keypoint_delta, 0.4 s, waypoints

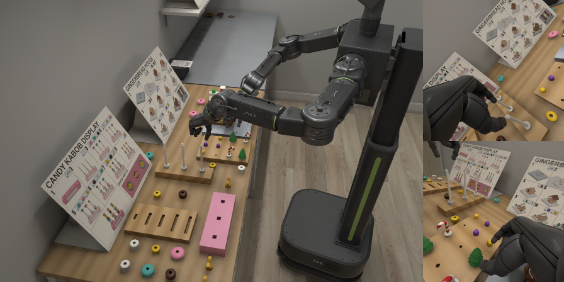R 80 881 1236, 3 88 -47, -100 0 -6, 22, tips 13 15 105, 13 63 105, 5 36 63, -8 34 56, -18 33 50. L -46 768 1011, 0 100 0, 89 0 -45, 17, tips 13 -18 105, 13 -61 105, 5 -36 62, -8 -34 56, -18 -33 50. Base. Camera 969, -1 62 79, 100 1 0

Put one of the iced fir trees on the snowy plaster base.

R501545476504500500495500500t500500500i500500500m500500500r500500500l500500500 L500501500495499502503499498t500500500i500500500m500500500r500500500l500500500 B500500500
